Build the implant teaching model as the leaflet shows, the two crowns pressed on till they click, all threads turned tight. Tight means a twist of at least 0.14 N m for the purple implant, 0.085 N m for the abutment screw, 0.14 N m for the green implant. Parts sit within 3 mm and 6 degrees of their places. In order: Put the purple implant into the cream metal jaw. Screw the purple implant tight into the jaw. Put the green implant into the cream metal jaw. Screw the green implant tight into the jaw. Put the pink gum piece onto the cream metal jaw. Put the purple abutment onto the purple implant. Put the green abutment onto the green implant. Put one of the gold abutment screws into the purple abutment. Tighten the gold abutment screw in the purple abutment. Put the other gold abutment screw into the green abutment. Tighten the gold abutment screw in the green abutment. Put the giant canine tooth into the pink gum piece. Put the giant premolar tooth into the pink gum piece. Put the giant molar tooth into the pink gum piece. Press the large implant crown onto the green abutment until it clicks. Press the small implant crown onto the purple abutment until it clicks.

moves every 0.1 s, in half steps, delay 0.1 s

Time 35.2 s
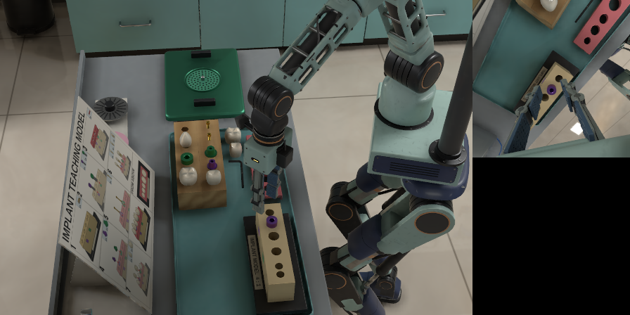C545 R520791511500600500551500586042e579685566

R433490572500406500500
R435494571500404500500
R435498573503404501500
R434502574503404501500
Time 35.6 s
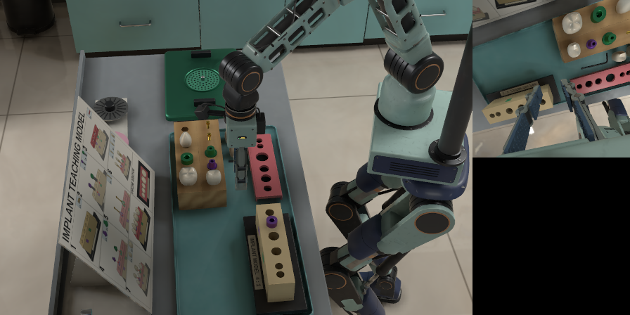C545 R505788526501600499485501599042e573686573

R435510571500406500500
R434518574500404500500
R435524571501404502500
R435530571501406502500
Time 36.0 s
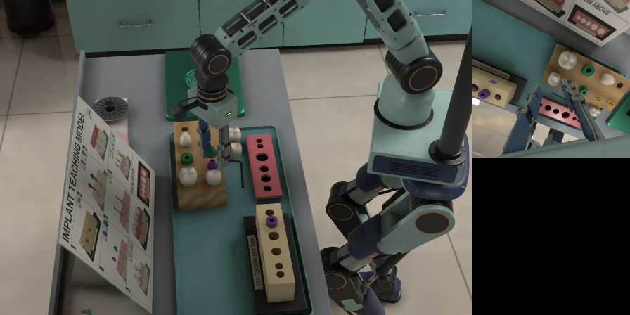C545 R490790542501600500422501563042e563690580

R442534564501416502500
R453536553501430502500
R465532536501448502500
R479528522501468502500
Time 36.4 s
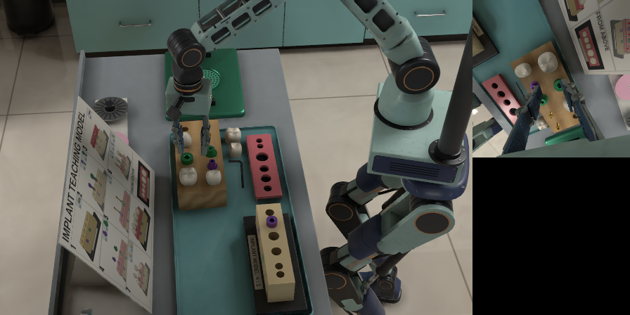C545 R478797556501600500400501504043e553696587

R489520511501486502500
R497512503
R500506500
hold
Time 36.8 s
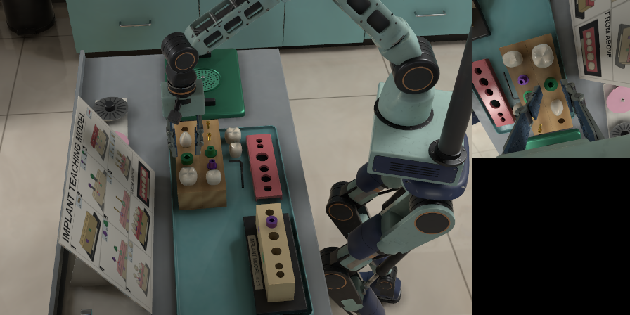C545 R474802559500600500401500489043e550699589

hold
R500504500
R500512500
R501522502
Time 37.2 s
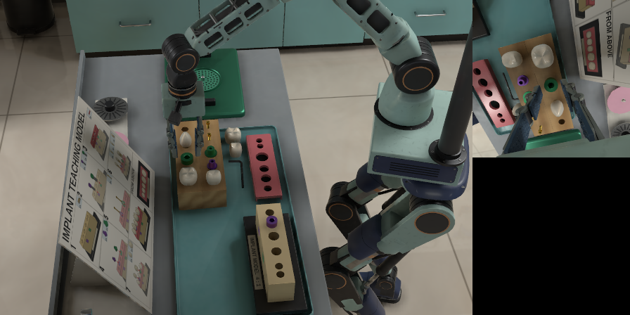C545 R475803559500600500401500489043e550699589

R501528502
R500522500
R499514498
hold
